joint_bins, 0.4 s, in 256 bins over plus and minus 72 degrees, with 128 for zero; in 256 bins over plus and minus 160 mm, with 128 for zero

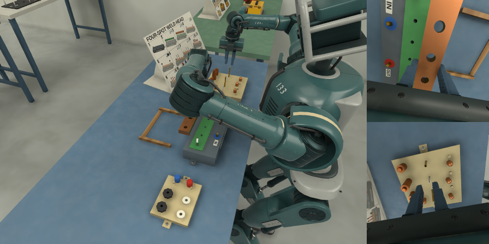R joints 132 84 -121 116 -82 98 -60, 357 -399 130, -1 -1 -100, -100 -2 1, 20. L joints 116 14 -107 100 -67 77 -10, 400 2 131, 0 0 -100, 100 1 0, 40. Torso joints 348. Base. Camera 184 723 736, 26 -69 -68, -94 -35 -1

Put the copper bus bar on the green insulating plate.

128 128 128 128 128 128 128 46 129 129 127 139 127 124 137 69 128 128 128 128
